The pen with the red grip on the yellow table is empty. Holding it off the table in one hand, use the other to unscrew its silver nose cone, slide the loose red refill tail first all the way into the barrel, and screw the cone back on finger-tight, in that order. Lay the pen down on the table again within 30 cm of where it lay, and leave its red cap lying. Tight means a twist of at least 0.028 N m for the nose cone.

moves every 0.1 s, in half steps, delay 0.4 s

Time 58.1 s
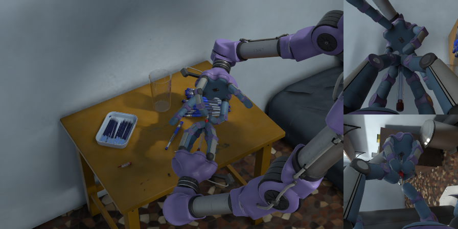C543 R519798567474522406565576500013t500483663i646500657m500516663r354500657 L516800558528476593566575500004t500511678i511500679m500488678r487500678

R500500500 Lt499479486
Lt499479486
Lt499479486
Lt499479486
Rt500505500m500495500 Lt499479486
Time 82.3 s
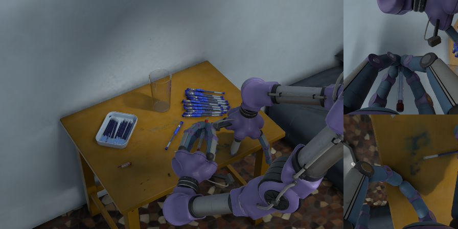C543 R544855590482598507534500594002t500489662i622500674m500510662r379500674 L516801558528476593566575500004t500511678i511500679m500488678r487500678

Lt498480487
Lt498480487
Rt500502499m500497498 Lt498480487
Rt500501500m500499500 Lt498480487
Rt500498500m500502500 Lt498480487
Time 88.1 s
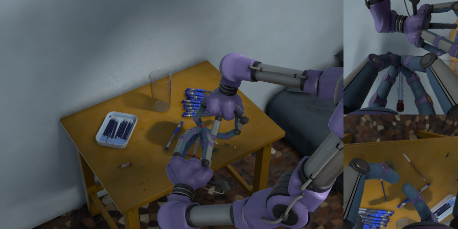C543 R525835585478597487405481524016t500483663i645500659m500518663r354500657 L513797548528476593566575500004t500511678i511500679m500488678r487500678

R485502494505464504500 L498496492t497480487
R484504495506464503500 L498498492t497480487
R483504498506464503500 L498500492t497480487
R485506497506464506500 L496498493t497480487
R485506497507464508500 L496496493t497480487
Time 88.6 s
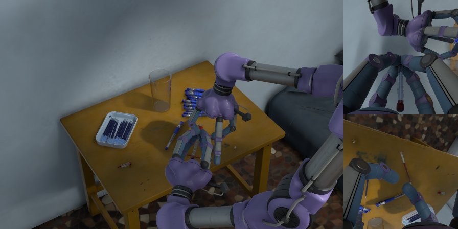C543 R520836584478596483404475486016t500483663i645500659m500518663r354500657 L512796546528476593566575500004t500511678i511500679m500488678r487500678

R486508496508464510500 L496496493t497480487
R482506496506464511500 L498496492t497480487r531502478
R485508497508466510500 L498498492t497480487
R485508497508466507500 L496498493t497480487
R486508496506466499500 L496496493t497480487
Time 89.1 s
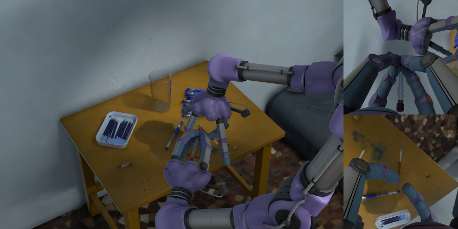C543 R516837583479596482416472453016t500483663i645500659m500518663r354500657 L511795544528476593566575500004t500511678i511500679m500488678r487500678

R483508498509466495500 L497496495t497480486
R485510497509466500500 L498498492t497480486
R485512494509466504500 L498498492t497480487
R486512496509466509500 L498498492t497480487
R486508496507470508500 L497498495t497480487
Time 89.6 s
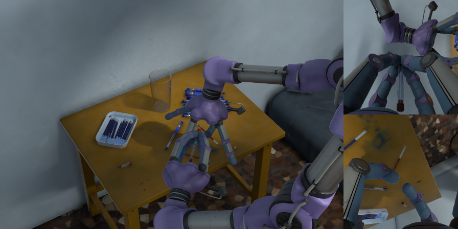C543 R512839582479596481435472429016t500483663i645500659m500518663r354500657 L510795542528476593566575500004t500511678i511501679m500488678r487501678

R493504499505484504500 Lt497480487
L499500498t497480487
Lt497480487
Lt497480487
R500504500 Lt497480487
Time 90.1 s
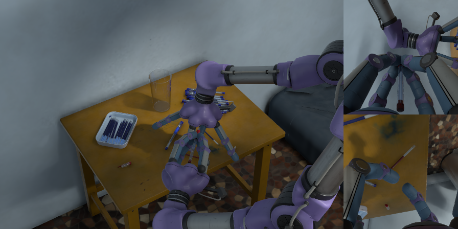C543 R509842581482597482461476411016t500483663i645500659m500518663r354500657 L510794541528476593566575500004t500511678i511501679m500488678r487501678

R500516500501500502500 Lt497480487
R500526500504500503500 Lt497480487
R500530500505502502500 Lt497480487r531501478
R500528500505502502500 Lt497480487
R500528500507502501500 Lt497480487
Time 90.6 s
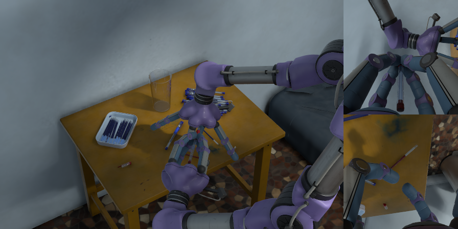C543 R508843581481597483463477410016t500483663i645500659m500518663r354500657 L510794540528476593566575500004t500511678i511501679m500488678r487501678

R500530500507502501500 Lt497480487
R499530498507502501500 Lt497480487
R502524499505500502500 Lt497480487
R500512500 Lt497480487
R500504500 Lt497480487
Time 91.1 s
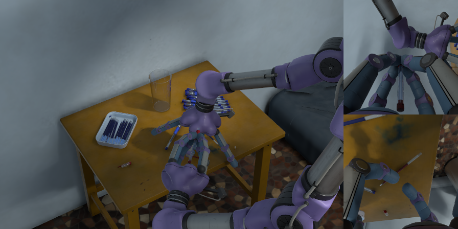C543 R508850581480597487462480410016t500483663i645500659m500518663r354500657 L510794540528476593566575500004t500511678i511501679m500488678r487501678

Lt497480487
Lt497480487
Lt497480487
R500504500 Lt497480487
R500506500 Lt497480487
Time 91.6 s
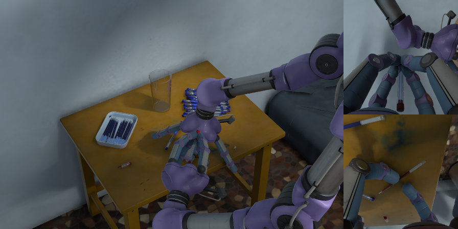C543 R508855581479597491462483409016t500483663i645500659m500518663r354500657 L510794540528476593566575500004t500511678i511501679m500488678r487501678

R500506500502502499500 Lt497480487
R500500500500500500500t500499501 Lt497480487
Lt497480487
R500500500500500500500t500498501 Lt497480487
Rt500498501 Lt497480487
R500500500 Lt497480487
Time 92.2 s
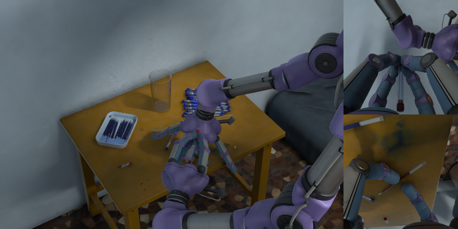C543 R508856581480598491461484409015t500484662i645500659m500518663r354500657 L510794540528476593566575500004t500511678i511501679m500488678r487501678

Lt497480487
Rt500504501m500495500 Lt497480487
Lt497480487
Rt500505500m500494499 Lt497480487
Rt500505500m500494500 Lt497480487
Rt500505500m500495500 Lt497480487
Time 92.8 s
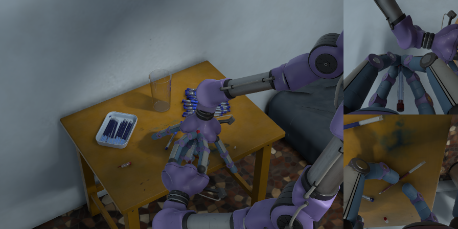C543 R508855581480597491462484409016t500482662i645500659m500518663r354500657 L510794540528476593566575500004t500511678i511501679m500488678r487501678

Rt500505500m500495500 Lt497480487
Rt500500499m500499499 Lt497480487
Rt500502498i499500500m500495497r503500502 Lt497480487
Rt500504497i495500504m500493495r507500506 Lt497480487
Ri492500506r508500506 Lt497480487
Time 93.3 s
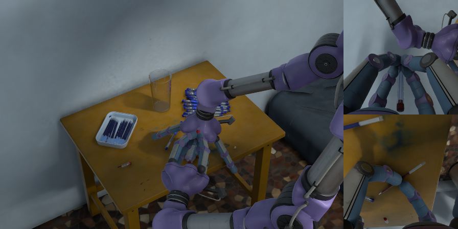C543 R508856581480597491462484409001t500490663i645500659m500510663r354500657 L510794540528476593566575500004t500511678i511501679m500488678r487501678

Ri494500505r508500506 Lt497480487
Ri496500503r508500506 Lt497480487
Ri499500501r508500505 Lt497480487
Rt500505496m500492494r508500505 Lt497480487
R500496500t500508494m500488491r508500505 Lt497480487
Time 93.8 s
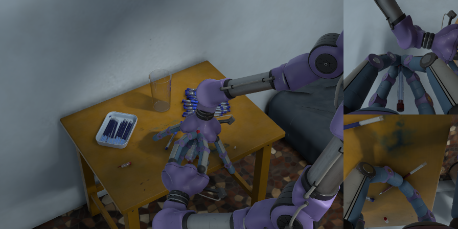C543 R508855581480597491462484409000t500491663i634500667m500508663r361500663 L510794540528476593566575500004t500511678i511501679m500488678r487501678

R500492500498500501500i498500501m500487490r507500504 Lt497480487
R500490500r508500504 Lt497480487
R500490500497500499500i499500501r508500504 Lt497480487
R500482500495498498500 Lt497480487m499527482
R499474503495498498500r505500503 Lt497480487
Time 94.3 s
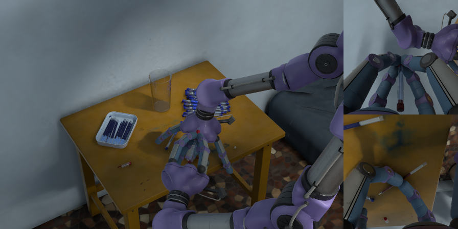C543 R508855581479597491462484409000t500491663i631500670m500508663r373500671 L510794540528476593566575500004t500511678i511501679m500488678r487501678

R501470502494498501500 Lt497480486r531501477
R500468500494498501500 Lt497480486
R500466500493500499500 Lt497480486m500527481
R498468501495500498500 Lt497480487
R501482502 Lt497480487
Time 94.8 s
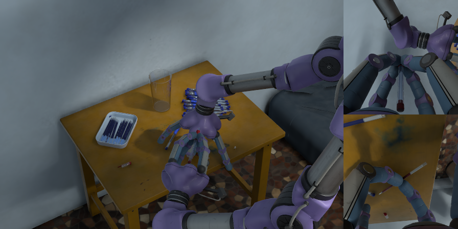C543 R508851581480597488462481409000t500491663i629500671m500508663r381500675 L510794540528476593566575500004t500511678i511501679m499488678r487501678

Lt497480487
R500500500 Lt497480487
Lt497480487
R506490506497494499500 L496502497497498499500t497480487
R523462526494482497500 L484506495492490498500t497480487
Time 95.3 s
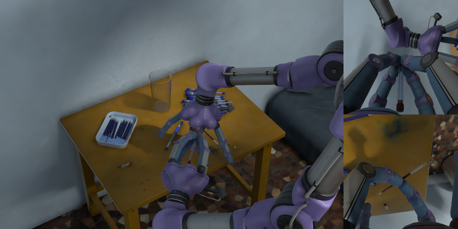C543 R508843581480597483463477410000t500491663i629500671m500508663r383500676 L510794540528476593566575500004t500511678i511501679m500488678r487501678

R538436545493468495500 L474510494486484496500t497480487
R539428547492462493500 L475514500485480497500t497480487
R534432536490462494500 L480520509485480497500t497480487
R527436524488462495500 L487524521484480495500t497477485i467500475m500530478r534501474
R521440513486462496500 L496526534484480495500t497475482i463500471m500533474r537501470
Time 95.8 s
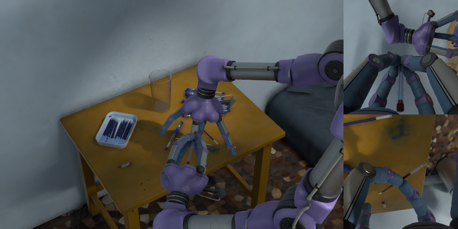C543 R512838585483596479470475408000t500491663i629500671m500508663r383500676 L507795540524479595567574500004t500511678i511501679m500488678r487501678

R513442502485462497500 L507530546485480497500t497472480i460500467m500537471r540501466
R507446492485462497500 L513532557485482497500t497472479i460500466m500537470r541501465
R498450480485462497500 L518532561486484496500t497472479
R491454466484464500500 L520532562489484497500t497472479
R483458457484464500500 L525532562489486497500t497472480i460501466
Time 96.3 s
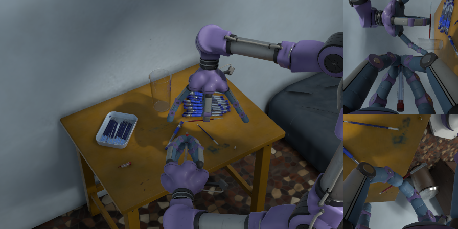C543 R520820591496594467502467406000t500491663i629500671m500508663r383500676 L503801545506493600570572501003t500511678i511500678m500488677r488501678

R482466455484468500500 L523526554490490499500t497472480
R487480473 L512516530493494499500t497472480
L503506510t497472480
R500500500500500500500 Lt497475483i464501471m500533475r537501471
Lt497480487i470501478m500526482r530501478
